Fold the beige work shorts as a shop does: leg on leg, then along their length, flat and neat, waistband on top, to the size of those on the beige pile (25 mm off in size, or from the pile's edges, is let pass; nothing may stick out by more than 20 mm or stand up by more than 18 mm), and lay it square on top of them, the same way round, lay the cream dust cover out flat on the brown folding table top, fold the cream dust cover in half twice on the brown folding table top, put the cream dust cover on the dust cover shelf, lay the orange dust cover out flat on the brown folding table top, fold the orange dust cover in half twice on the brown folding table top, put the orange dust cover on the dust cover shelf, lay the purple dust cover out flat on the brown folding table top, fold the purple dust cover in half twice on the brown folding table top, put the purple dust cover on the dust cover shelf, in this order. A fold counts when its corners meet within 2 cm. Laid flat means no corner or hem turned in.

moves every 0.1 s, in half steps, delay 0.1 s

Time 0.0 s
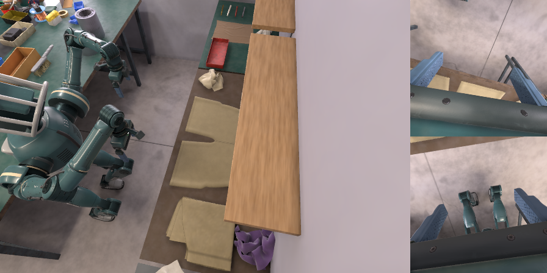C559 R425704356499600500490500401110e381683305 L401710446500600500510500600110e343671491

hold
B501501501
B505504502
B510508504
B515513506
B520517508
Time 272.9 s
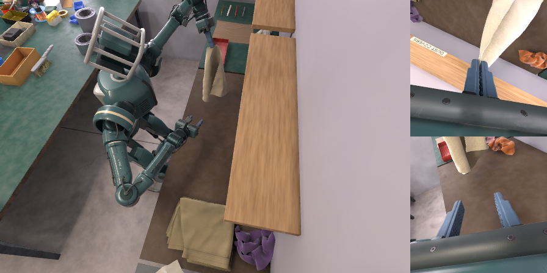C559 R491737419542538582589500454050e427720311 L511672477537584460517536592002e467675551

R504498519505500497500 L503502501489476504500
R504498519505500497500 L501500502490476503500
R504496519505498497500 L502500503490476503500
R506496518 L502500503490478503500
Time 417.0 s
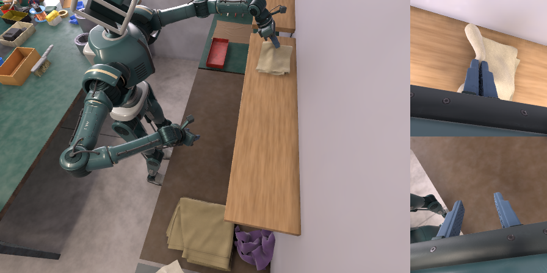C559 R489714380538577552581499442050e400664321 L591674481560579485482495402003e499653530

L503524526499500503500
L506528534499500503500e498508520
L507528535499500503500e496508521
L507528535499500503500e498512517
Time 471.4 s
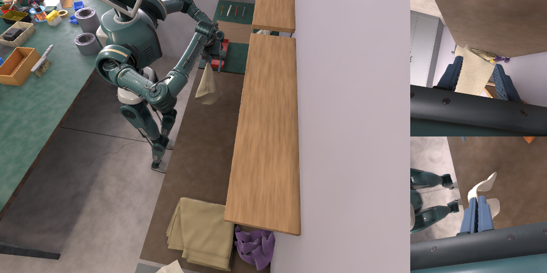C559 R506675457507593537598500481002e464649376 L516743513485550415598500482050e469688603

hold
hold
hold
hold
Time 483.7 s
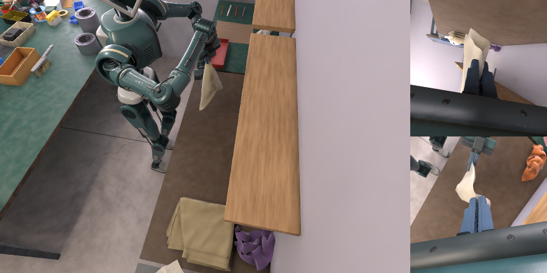C559 R505677456506595531582477553002e467651378 L502745474505544410600499505003e487687589

R492510491506516506500 L509496527523512500500
R491512489506516506500 L507494528523514500500
R490514487505518504500 L507494528523514500500
R489516485505518504500 L505492529523514500500
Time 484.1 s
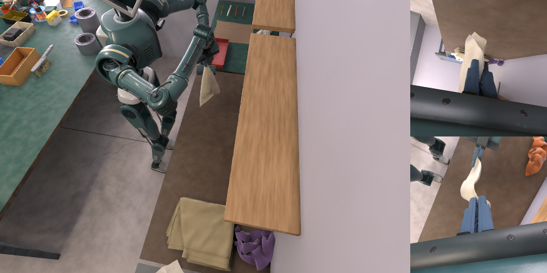C559 R503680453507594534589479541002e463654374 L504744480496559419600500495003e492670586

R488516486504518507500e479504480 L504490530522512499500
R486516487507518508500 L502488531524508498500e506436490
R482518485508516507500 L500486532526506497500
R480520481510516506500 L497482534526506497500e499436487
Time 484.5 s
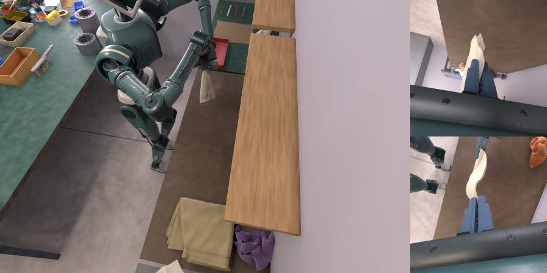C559 R499684450507592538595482526002e458656369 L504741488492574433599500488003e494656583

R479522480510518506500 L498478536526504497500e493438492
R477524481511518507500 L496476537526504497500e491446496
R475528480509518508500 L493472536526504497500e487452501
R475530480509516508500 L494470534526504497500e485462506
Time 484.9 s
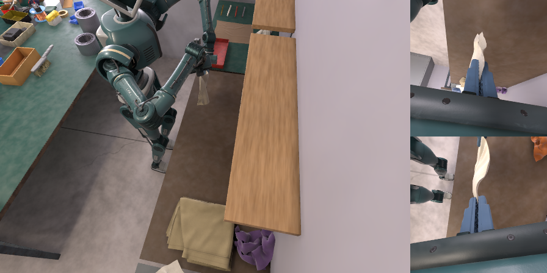C559 R495689446508590544598485513002e450660362 L503736495492584447599500485003e492644583

R477530481510516506500 L493470532526504497500e486466504
R478530483510518506500 L493468527525504495500e488472503
R478532485509518508500 L490466522525504495500e490474499
R479538487509514508500 L486462520526502497500e492476498
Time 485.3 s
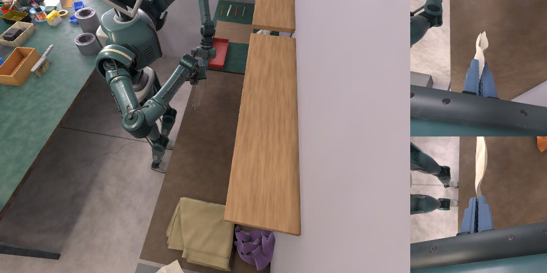C559 R490696442509587549599490499002e440664357 L501729501494593464598500483003e489638583

R477542488510514506500 L486458520526500497500e493476495
R477544488510514506500 L485456518525500495500e493478495
R478546490508514507500 L482454517525500495500e495480491
R482544492508512507500 L482458513523500496500e498484489
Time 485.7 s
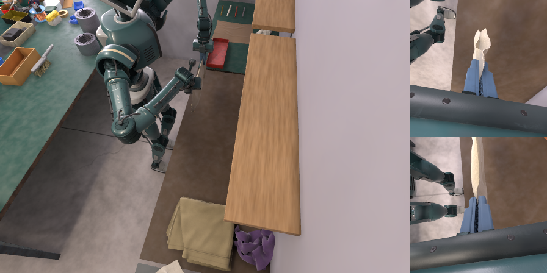C559 R485705439511583554599495488002e430668354 L497719505497598482599500483003e487633582

R484538496508510507500 L485464511520502498500
R489528497505508504500 L488474507515502498500
R493518500504504502500 L491482505511500498500
R496510500501502502500 L497490502
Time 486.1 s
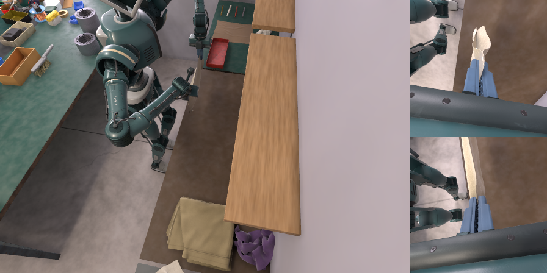C559 R483712439511581558598499482002e425670353 L495713507499600494598500482003e487629579

hold
L500500500
hold
hold
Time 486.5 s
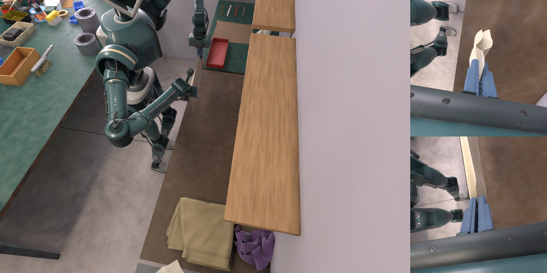C559 R482712439511581558598500482002e425670353 L495712507499600495598500482003e487628579

hold
hold
hold
R499504498 L500504500
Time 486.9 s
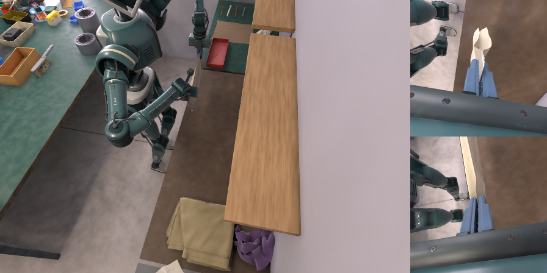C559 R483712439511581558598500482002e425670353 L494712507499600495598500482003e487628579

R499518498e497516499 L500516500e500516500
R500532500e497532499 L501532502e500532500
R500544500e500540500 L501546502e502540499
R502544499e500538500 L500544500e502540499
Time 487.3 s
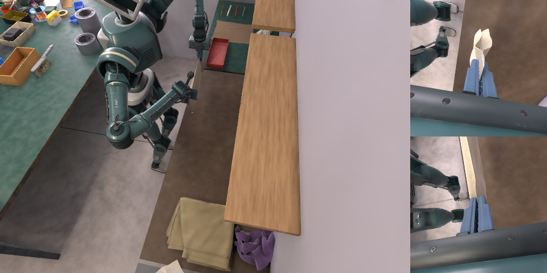C559 R482719439511581558598500482002e425676353 L495719507499600495598500483003e487634579

R502544499e500538500 L500542500e502540499
R500536500e497536499 L500536500e500538500
R499534498e497536499 L500536500e500536500
R499534498e497536499 L500534500e498536501
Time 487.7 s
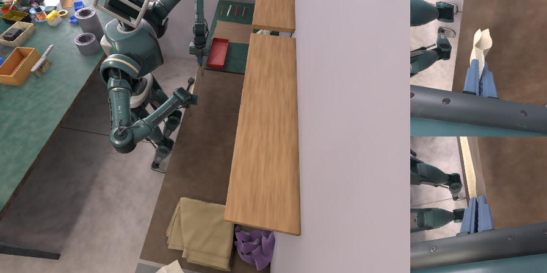C559 R483727439511581558598500482002e425684353 L495728507499600495598500483003e488642578

R500536500e500538500 L500536500e498538501
R500540500e500540500 L501538502e498540501
R500540500e500540500 L501538502e498540501
R500536500e500538500 L500536500e498538501
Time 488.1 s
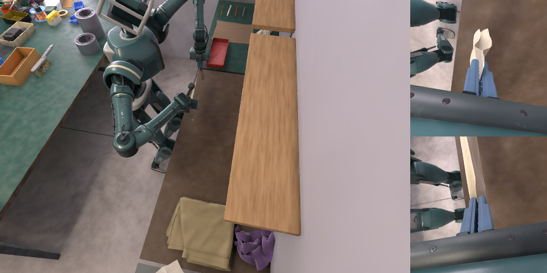C559 R483736439511581558598500482002e425693353 L495736507499600495598500482003e487651578

R500528500e500536500 L500528500e497536502
R499514498e499522498 L500514500e495522503
hold
hold
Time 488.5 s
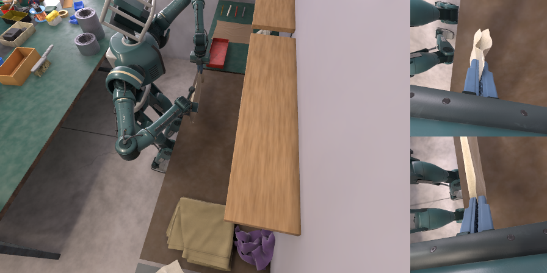C559 R482740439511581558598500482002e425697352 L495740507499600495598500483003e487656579

hold
hold
hold
R500500500
hold
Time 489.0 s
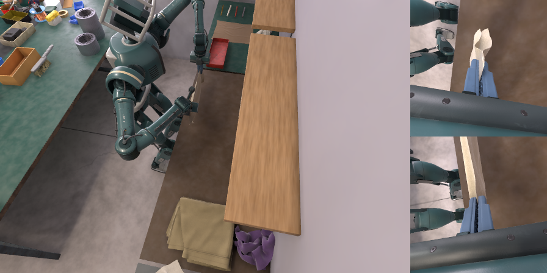C559 R482740439511581558598500482002e425697352 L495740507499600495598500483003e487656579

hold
hold
hold
R489498502499500503500 L489496504499500503500
R477494504497500506500 L475492505500500507500
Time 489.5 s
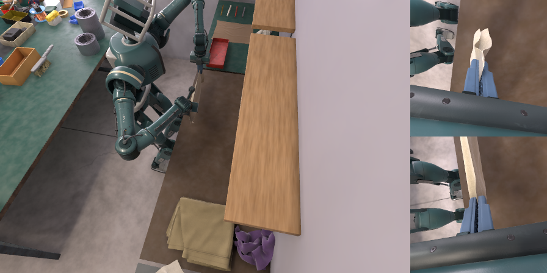C559 R482740439511581558598500482002e425697352 L494740507498600495598501483003e486656579

R461492509494500510500 L461490509501500509500
R450492510495500515500 L450490510500500512500
R446492510494500517500 L446492510498500517500
R446494510493498520500 L446494510498500520500e491504517
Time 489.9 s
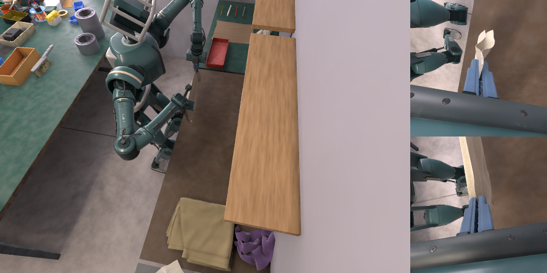C559 R473738441504584555598508481002e424696352 L485738509491599494598508483003e485657583

R446500510496498521500 L446500510498500520500
R449508508498498520500 L448508509498500520500
R458522508499500519500 L457522509498498520500
R469536506501500518500 L467536507498498517500
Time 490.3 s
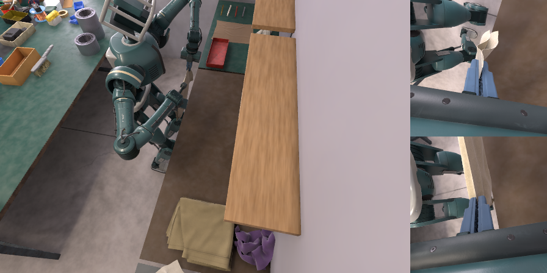C559 R462739443491585552596521482002e424697352 L474738510477597492596522482003e484660586

R488548503 L487546505500500512500e519536501
R505550497 L507550500e523542496
R516550495500500500500 L520550498e523538491
R525548495 L523546496e521528488
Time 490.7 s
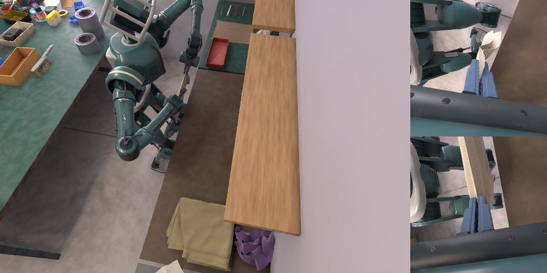C559 R460748443485584553594528482002e425700353 L472748511470595492594529483003e489668585

R534542492 L531540494502500499500e521532488
R541534490 L542534492503500498500e520536491
R547528489 L548530491
R547524489 L548526491502502499500
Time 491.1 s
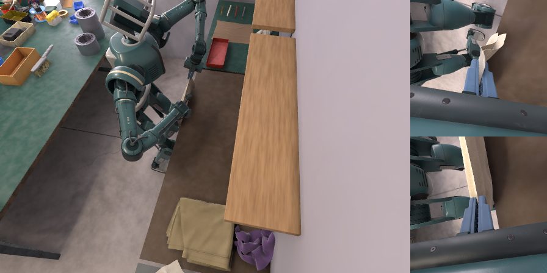C559 R468757442485583553594528482002e430704354 L479756510470595493594528483003e493674582

R547524489 L545526490503502498500
R545524490 L545526490
R545526490501500497500e523506508 L546526492502500496500
R545528490502500496500 L546526492504500495500
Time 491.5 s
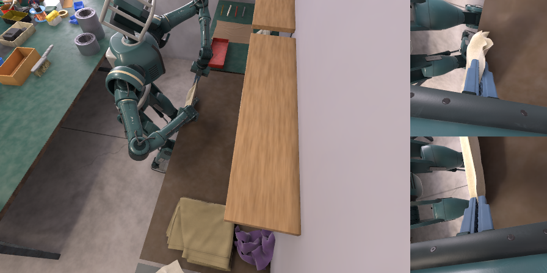C559 R478762440485583553594528482002e435706357 L490762508471596495594528483003e497677577

R544528488501502495500 L546528492504502495500e515506470
R542528489501502495500 L546526492504502495500
R545526490 L544528493
R546526492500500496500 L544528493501500495500
